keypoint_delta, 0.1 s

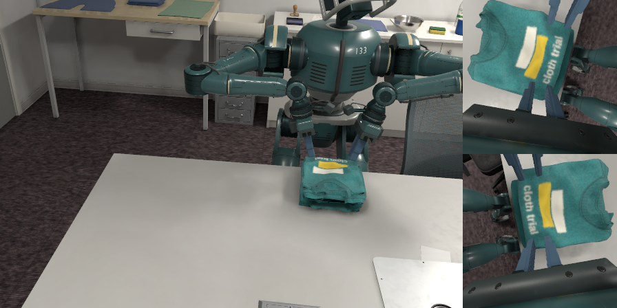R 271 730 1258, 29 95 -12, -6 -11 -99, 19. L 401 730 1242, -30 95 -9, 7 12 99, 21. Base. Camera 1559, 2 51 86, 100 -3 0

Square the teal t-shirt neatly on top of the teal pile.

R500495514502503516499494471 L501496514501503511498493470 B500500500
